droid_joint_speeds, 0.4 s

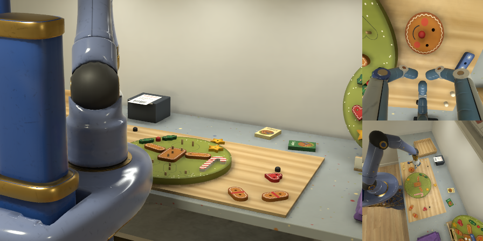R joints -33 42 -5 100 5 39 -41, 479 234 63, -1 -1 -100, 41 91 -1, 18, tips 0 -19 131, 13 8 131, -14 8 130. Torso joints 541. Base. Camera -1008 -715 650, 86 41 -30, 43 -90 2

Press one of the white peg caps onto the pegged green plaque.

[-0.07, 0.54, 0.04, -1.13, -0.04, 0.60, 0.09, 0.84, 0.000, -0.007, 0.006, 0.016, 0.008, 0.007, -0.013, 0.007, 0.007, 0.000, 0.000, 0.000, 0.000]
